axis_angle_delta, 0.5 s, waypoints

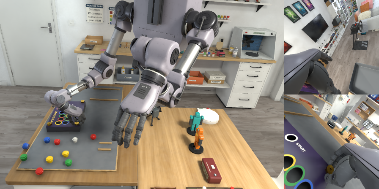R 341 -334 951, 0 0 -100, -82 57 0, 26, tips 15 26 124, 22 67 126, 5 67 126, -11 40 66, -27 37 59. L 589 256 1362, 0 0 -100, -100 0 0, 96, tips 15 12 123, 26 -105 124, 5 -106 125, -16 -106 122, -40 -102 103. Base. Camera 958 523 1723, -73 -48 -48, -58 81 7

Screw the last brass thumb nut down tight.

right position: 0.0 0.0 0.0; rotation: 0.02 0.05 -1.00 1.0; gripper: 0.4; thumb: 0.1 1.2 -0.3; index: 0.0 -0.8 -0.1; middle: 0.0 -0.8 -0.2; ring: 0.0 0.0 -0.3; little: 0.0 0.0 -0.3
